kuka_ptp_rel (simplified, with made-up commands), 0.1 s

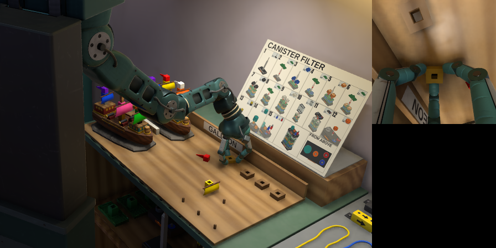R joints 17 40 48 -37 -72 -111, 579 -219 827, 0 0 -100, -19 98 0, 31, tips 0 -23 152, 22 13 152, -20 11 151. Torso joints 700. Base. Camera -794 -590 1705, 82 32 -48, 39 -92 6

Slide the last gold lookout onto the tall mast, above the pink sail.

PTP_REL {A1 0.01, A2 -0.07, A3 0.29, A4 0.05, A5 -0.18, A6 -0.15}
GRIP(15.8)
SET_index({index_x 1.3, index_y 0.1, index_z 0.1})
